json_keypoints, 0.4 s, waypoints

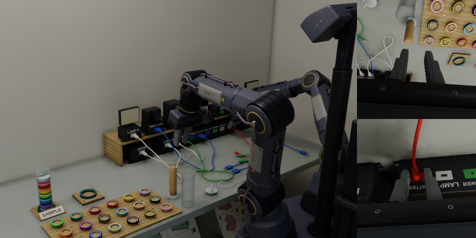R 714 -321 850, 58 -1 -81, 0 100 -1, 22. L 338 289 1047, 31 -1 -95, 1 100 0, 25. Base. Camera -702 1105 1593, 74 -58 -34, -61 -79 0
{"right": {"points": [644.0, -320.5, 947.6, 714.0, -342.3, 850.3, 714.1, -300.2, 850.0]}, "left": {"points": [300.8, 290.0, 1161.6, 337.7, 311.8, 1047.3, 337.4, 266.9, 1047.5]}, "base": [0.0, 0.0, 0.000]}

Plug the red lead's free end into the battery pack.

{"right": {"points": [594.6, -311.8, 980.1, 664.7, -333.3, 882.8, 664.7, -291.2, 882.6]}, "left": {"points": [300.8, 290.2, 1161.6, 337.8, 311.8, 1047.3, 337.5, 267.0, 1047.5]}}
